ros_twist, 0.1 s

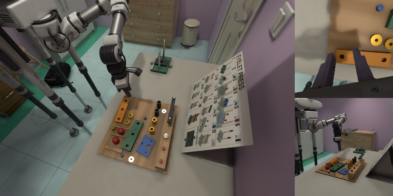R 631 -111 116, 14 5 -99, 33 -94 0, 32. Base. Camera 851 -489 639, -19 56 -81, 97 26 -5

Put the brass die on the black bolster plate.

twist: {linear: {x: -0.054, y: -0.245, z: -0.068}, angular: {x: -0.08, y: 0.18, z: 0.27}}
gripper: {position: 0.032}
cmd_vel: {linear: {x: 0.000, y: 0.000}, angular: {z: 0.00}}
